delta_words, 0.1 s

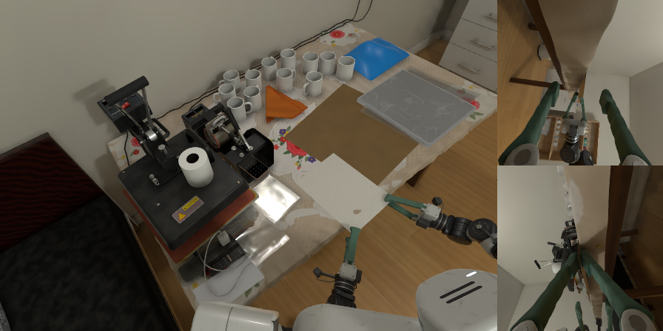R 420 1016 549, -84 0 55, 0 100 0, 1. L 263 1025 411, 34 0 94, 1 -100 0, 80. Camera 1779, -9 80 59, 99 11 0

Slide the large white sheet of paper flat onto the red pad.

R right 0 close 1 L right 8 up 1 away 21 ccw 1 close 20
